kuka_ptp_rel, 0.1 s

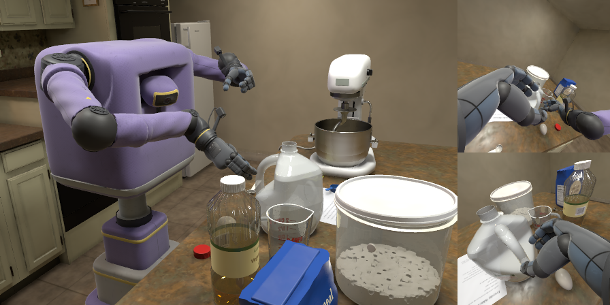R joints 75 37 -96 119 -164 85 -16, 510 -125 1080, 56 50 -66, 58 -80 -12, 39, tips 17 13 106, 26 68 107, 7 68 107. L joints 58 57 -55 141 43 -44 110, 391 71 1259, 2 -90 -43, -100 2 -7, 40, tips 17 -13 105, 26 -68 106, 7 -68 106. Torso joints 475. Camera 890 -1024 1451, -41 85 -32, 91 42 -3

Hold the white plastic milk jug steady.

R: PTP_REL {A1 0.46, A2 0.41, A3 -0.06, A4 0.57, A5 0.70, A6 0.10, A7 -0.84}
R: GRIP(46.2)
R: SET_thumb({thumb_x -0.2, thumb_y -6.1, thumb_z 0.0})
R: SET_index({index_x 0.0, index_y 5.9, index_z 0.1})
R: SET_middle({middle_x 0.0, middle_y 5.8, middle_z 0.0})
L: PTP_REL {A1 2.08, A2 -0.04, A3 -2.45, A4 0.14, A5 -1.99, A6 -0.09, A7 2.62}
L: GRIP(40.6)
SET_torso({t1 -1.1})
